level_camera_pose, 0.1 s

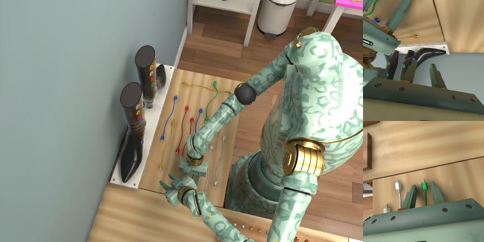R 58 1444 482, -12 82 -56, -98 0 21, 34. L -35 1318 462, -54 58 61, -75 0 -66, 34. Base. Camera 1459, 1 88 48, 100 -2 0
R515861371488582444402500521034 L491830366446558561425500434034 B500500500

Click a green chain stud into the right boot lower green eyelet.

R514861371488582444402500521000 L491830366446558561425500434060
